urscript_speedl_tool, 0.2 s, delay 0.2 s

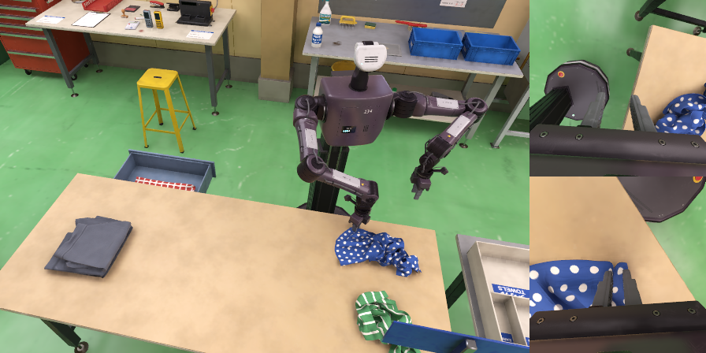R 456 1403 1022, 0 100 0, 70 0 72, 14. L 724 1256 1113, 0 100 -6, -8 -6 -99, 36. Base. Camera 2217, 1 72 70, 100 -1 0

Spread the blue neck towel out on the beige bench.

speedl(in_tool([0.002, 0.001, 0.000, 0.00, 0.00, 0.00]), a=5) # right
rq_move(233) # right
speedl(in_tool([0.000, 0.000, 0.000, 0.00, 0.00, 0.00]), a=5) # left
rq_move(171) # left
set_base([0.000, 0.000, 0.00])
